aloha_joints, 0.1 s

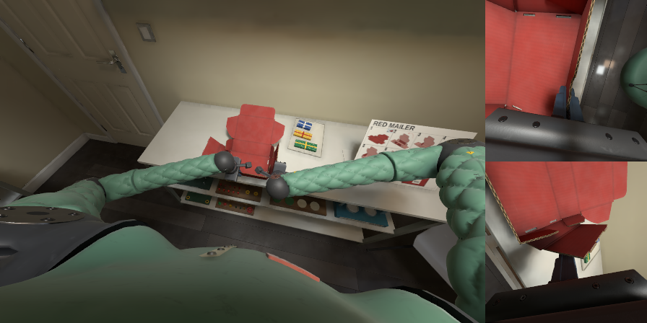R joints 72 34 -117 130 2 -94 24, 584 -56 112, 81 -2 -59, 59 -2 81, 0. L joints 24 47 -59 127 31 -75 -26, 556 128 33, 34 -22 -92, -94 1 -34, 3. Torso joints 771. Base. Head 12 54. Camera 133 16 760, 57 13 -82, 21 -98 0
[0.421, 0.820, -1.027, 2.216, 0.541, -1.310, -0.453, 0.02, 1.256, 0.585, -2.049, 2.274, 0.031, -1.642, 0.411, 0.00, 0.771, 0.000, 0.000, 0.000, 0.216, 0.946]

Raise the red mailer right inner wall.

[0.424, 0.819, -1.028, 2.217, 0.545, -1.315, -0.457, 0.00, 1.246, 0.492, -2.011, 2.242, 0.078, -1.698, 0.409, 0.00, 0.771, 0.000, 0.000, 0.000, 0.217, 0.944]
